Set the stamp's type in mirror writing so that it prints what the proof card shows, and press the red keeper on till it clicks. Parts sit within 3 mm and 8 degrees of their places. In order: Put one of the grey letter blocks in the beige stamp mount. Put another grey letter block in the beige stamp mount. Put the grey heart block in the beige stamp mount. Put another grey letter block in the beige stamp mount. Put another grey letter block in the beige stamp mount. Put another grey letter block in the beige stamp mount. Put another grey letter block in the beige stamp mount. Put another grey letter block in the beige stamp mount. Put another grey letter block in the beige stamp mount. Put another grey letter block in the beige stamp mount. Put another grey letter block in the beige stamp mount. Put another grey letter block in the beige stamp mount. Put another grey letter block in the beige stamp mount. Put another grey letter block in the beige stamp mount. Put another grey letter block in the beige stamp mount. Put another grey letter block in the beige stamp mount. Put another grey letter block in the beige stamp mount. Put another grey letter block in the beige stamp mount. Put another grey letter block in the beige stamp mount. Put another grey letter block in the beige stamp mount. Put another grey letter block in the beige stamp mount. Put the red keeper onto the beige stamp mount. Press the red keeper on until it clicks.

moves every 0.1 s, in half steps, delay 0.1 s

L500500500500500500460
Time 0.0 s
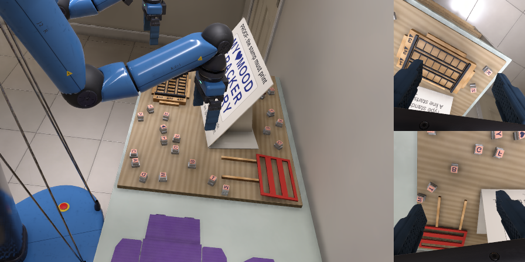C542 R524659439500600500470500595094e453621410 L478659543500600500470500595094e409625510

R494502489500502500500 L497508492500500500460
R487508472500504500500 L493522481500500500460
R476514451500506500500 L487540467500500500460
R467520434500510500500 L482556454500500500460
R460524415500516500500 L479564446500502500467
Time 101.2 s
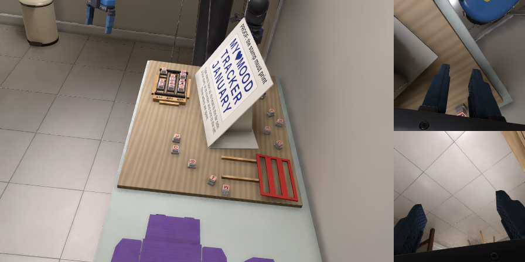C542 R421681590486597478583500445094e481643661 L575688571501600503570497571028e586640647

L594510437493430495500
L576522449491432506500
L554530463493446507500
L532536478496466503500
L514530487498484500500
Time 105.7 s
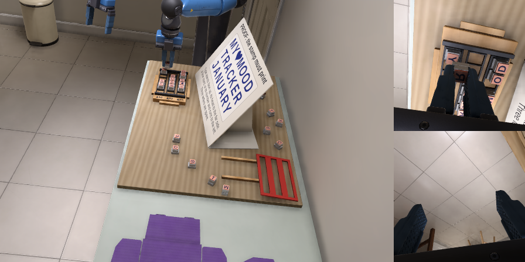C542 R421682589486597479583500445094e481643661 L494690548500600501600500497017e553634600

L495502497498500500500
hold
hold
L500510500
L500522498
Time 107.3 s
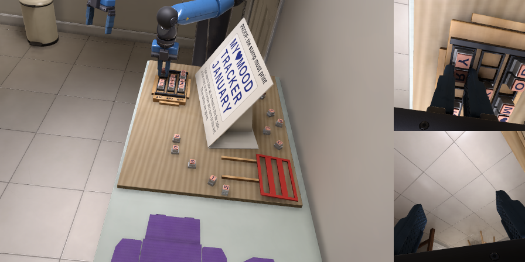C542 R421682589486597479583500445094e481643661 L491699546500600500600500495017e551632598

hold
L502496500
L502480502
L505460507500498500500
L524454530498490502500
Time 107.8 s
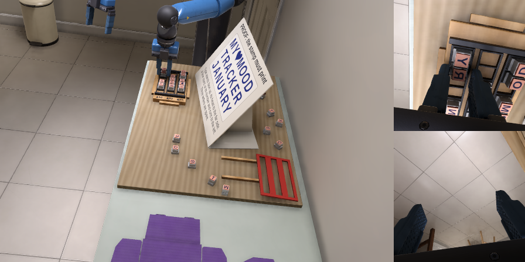C542 R421682589486597479583500445094e481643661 L492697546500600500600500495028e551633599

L549460554499484506500
L570474576499480506500
L584486590497476507500
L595496590497472507500
L601502582497470505500
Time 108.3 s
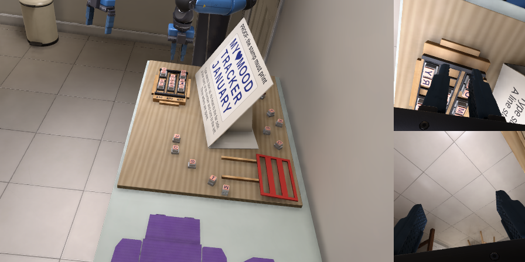C542 R421682590486597479583500445094e481643661 L506688562495600497599505511028e569641614

L609502569496472503500
L616502553498472502500
L623502535502474500500
L626502519504478497500
L627500504507484493500
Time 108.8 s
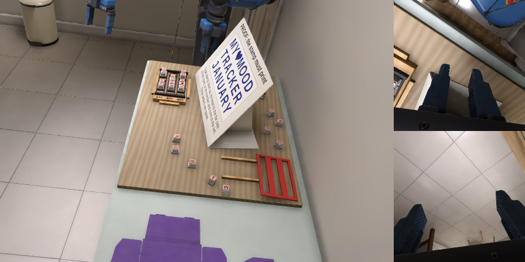C542 R421682590486597479583500445094e481643661 L536688578493600494593509536028e595641639

L628500490510490490500
L623500470508488488500
L615500450502484487500
L595500423500478488500
L574502398500474490500
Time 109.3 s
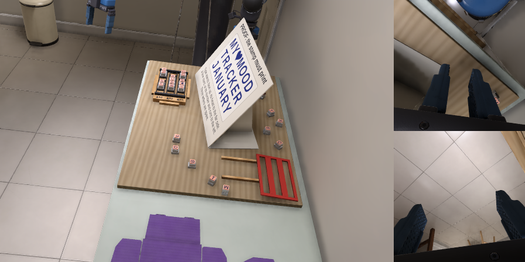C542 R421682590486597478583500445094e481643661 L570687573500600499587501549028e588639651

L557504381501472494500
L546506377500470500500
L538514391499468504500
L531524408499470504500
L521532439498480502500
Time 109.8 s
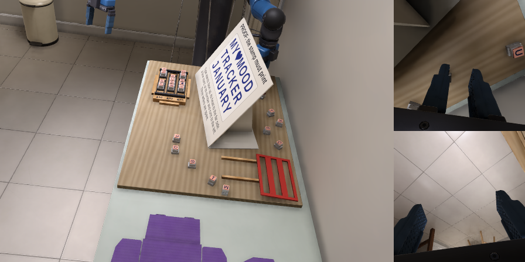C542 R421682589486597479583500445094e481643661 L585690544502600500570499571028e582643623

L510536466498490502500
L504524487
hold
hold
L500518500
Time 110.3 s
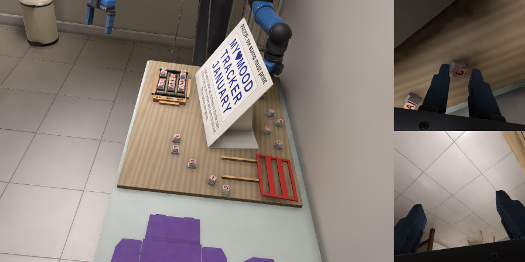C542 R421682590486597479583500445094e481643661 L588696535500600500563500578028e583642615

L502536502
L502534502
L500522500500500500472
hold
L500500500
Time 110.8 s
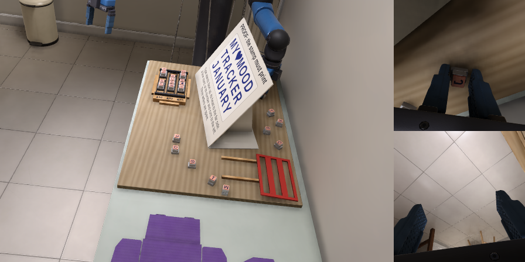C542 R421682590486597479583500445094e481643661 L589703535500600500563500578028e583642615

hold
L500496500
L500480500
L501460504500502500500
L496444523500512498500
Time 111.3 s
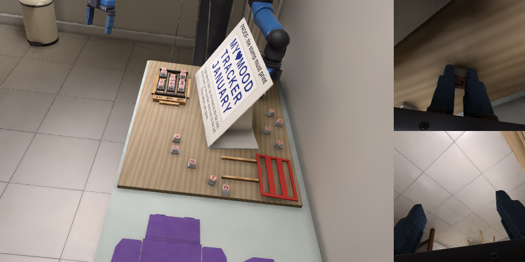C542 R421682590486597479583500445094e481643661 L589701535500600500563500578017e583642615

L489440547504526497500
L477456582507546497500
L470474608511562494500
L468488620511574492500
L466496623507580493500
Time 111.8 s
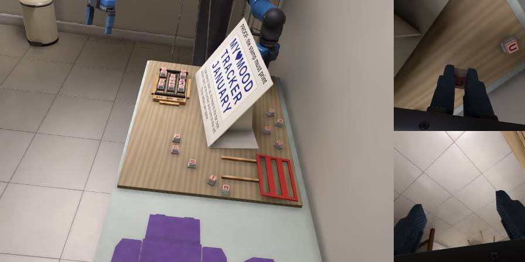C542 R421682589486597479583500445094e481643661 L584689552504600503585495553017e582643629

L459498618504582497500
L449498606504582499500
L430500581502584502500
L410502552502584502500
L399502525502584502500
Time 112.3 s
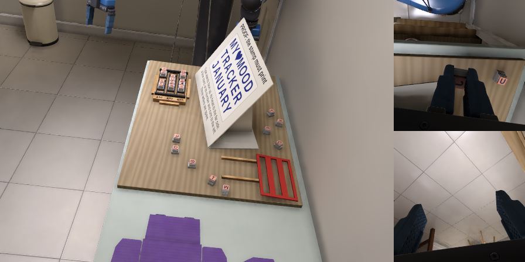C542 R421681590486597478583500445094e481643661 L570688581510600500597490477017e594637654

L395502504503584504500
L393502494505582503500
L393502492502582502500
L397500491502584502500
L398500489503584504500
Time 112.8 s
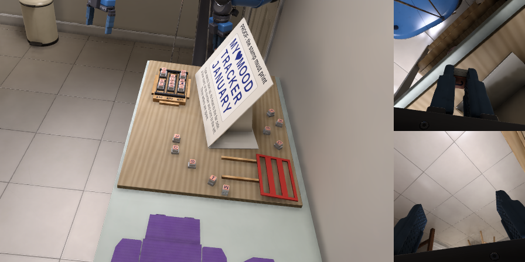C542 R421682589486597479583500445094e481643661 L542688583508600495551492415017e597640639

L399502483503582504500
L401502472502582502500
L410500454504584501500
L420500436504584501500
L434500419502582502500
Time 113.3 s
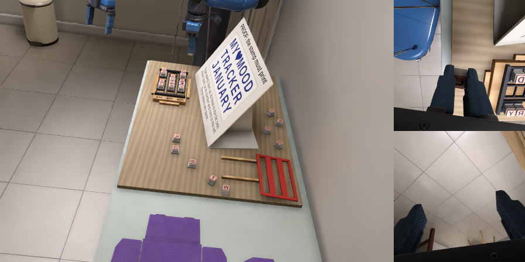C542 R421681590486597479583500445094e481643661 L515689576502600494474495404017e579642624

L447500406502582502500
L455500395502582500500
L460500388502582500500
L461500383502578500500
L461500383502570498500
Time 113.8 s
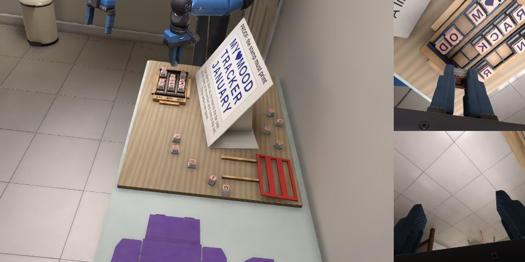C542 R421681590486597479583500445094e481643661 L500689549499600498413498451017e559637604

L463502393500558498500
L468504408500546500500
L477508433500532500500
L483510454498520500500
L492508477498510500500
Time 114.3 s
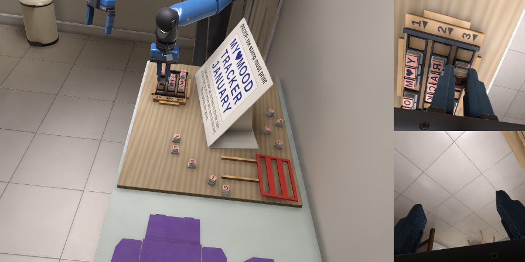C542 R421682589486597479583500445094e481643661 L491690523500600501400500500017e544621582

hold
hold
L500498500
L500500500
L500512500
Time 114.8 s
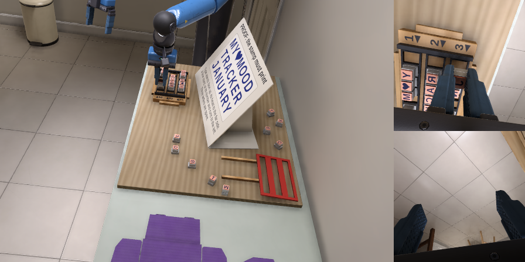C542 R421682590486597479583500445094e481643661 L490691520500600500400500504017e542618579

L502522502
L502524502
L500522500
L500518500
L500514500
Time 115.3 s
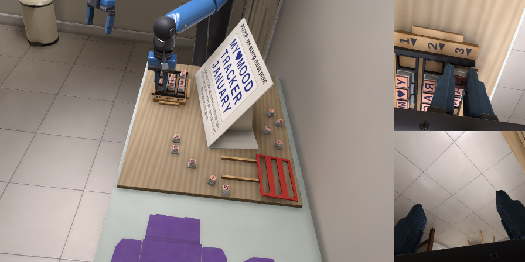C542 R421682590486597479583500445094e481643661 L490697520500600500400500504017e541617578

L500508500
hold
hold
L500498500500502500511
hold
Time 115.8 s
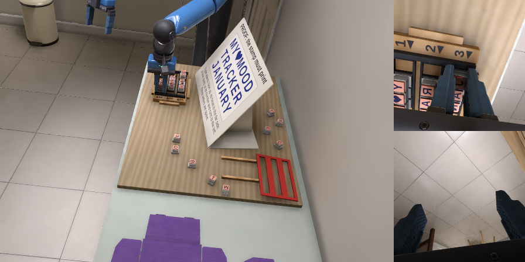C542 R421682589486597479583500445094e481643661 L490699520500600500400500504017e540616577

hold
hold
hold
hold
L500496502
L500480502
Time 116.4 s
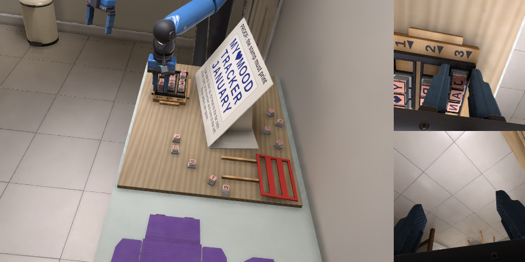C542 R421682590486597479583500445094e481643661 L490699520500600500400500505028e540616577

L504462509500498500500
L513456534498494498500
L524462563498490498500
L534474591499486496500
L540486612499480494500
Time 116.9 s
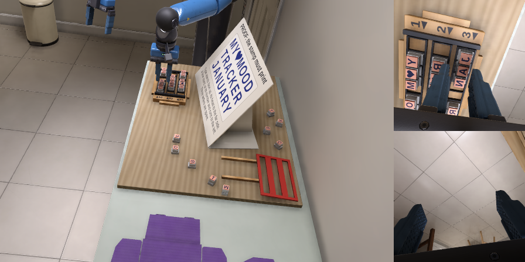C542 R421682589486597479583500445094e481643661 L493690527500600499400500500028e547625587

L544494622499478494500
L546498624499480496500
L548500623499480496500
L550502623499482494500
L557502617499482494500
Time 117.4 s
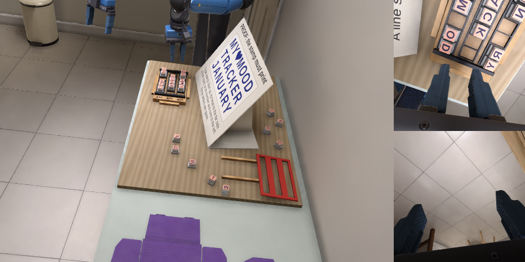C542 R421682590486597479583500445094e481643661 L505687559504600497402504482028e564639611

L568500611501482496500
L584500598502484498500
L599502583499484496500
L612502564501480496500
L620500544505476495500
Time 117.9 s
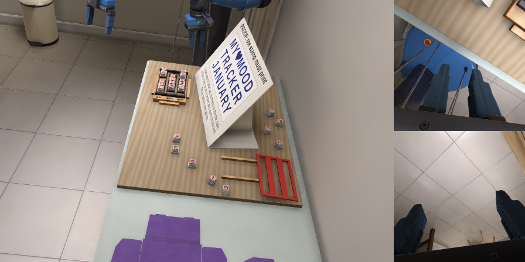C542 R421682590486597479583500445094e481643661 L525687587508600497406506466028e588642629

L625498527507476495500
L627498514507478495500
L615500494507484497500
L599500473506488499500
L585500453504492501500
